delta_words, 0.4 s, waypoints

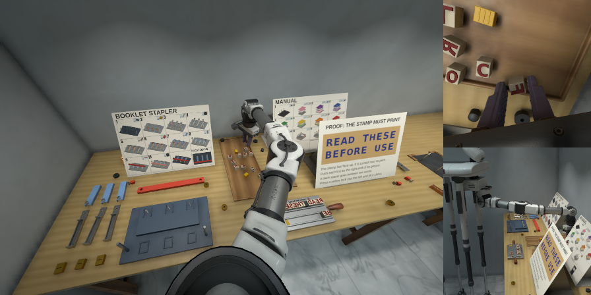R 141 585 662, 1 100 0, -58 1 81, 28. Base. Camera 1417, 0 69 73, 100 0 0

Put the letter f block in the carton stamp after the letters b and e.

R down 5 close 28 B500500500
